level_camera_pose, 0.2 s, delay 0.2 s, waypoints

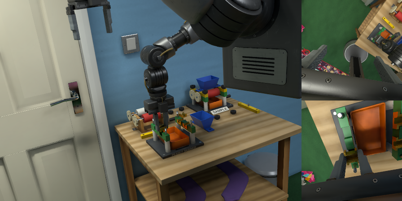R -15 503 1068, 0 100 0, 91 0 41, 27. L -189 93 926, 0 100 0, 71 0 70, 110. Base. Camera 611, -4 34 94, 99 12 0
R496626517500600500591500541027 L453523482500600500571500570110 B500500500

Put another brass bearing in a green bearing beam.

R496630517500600500591500541019
